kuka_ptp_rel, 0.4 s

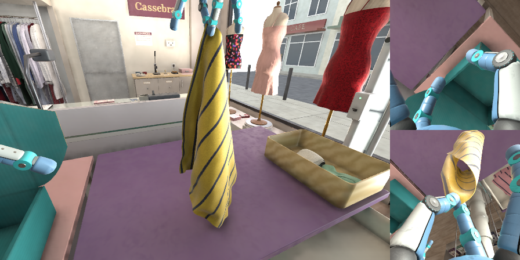R joints 92 57 -63 90 97 -100 -130, 505 -232 1290, 13 0 -99, -99 -6 -13, 0, tips 0 -2 123, 75 0 121, 0 5 127, -75 0 122. L joints 63 51 -60 127 73 -83 77, 375 130 1103, 16 -22 -96, -98 12 -18, 40, tips 0 27 123, 95 0 109, 0 -27 123, -96 0 108. Torso joints 610. Base. Head -25 24. Camera 160 -39 1239, 83 -39 -41, -42 -91 0

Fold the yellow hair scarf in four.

L: PTP_REL {A1 -8.63, A2 -5.72, A3 -0.71, A4 -4.45, A5 -14.49, A6 11.98, A7 5.95}
L: GRIP(39.8)
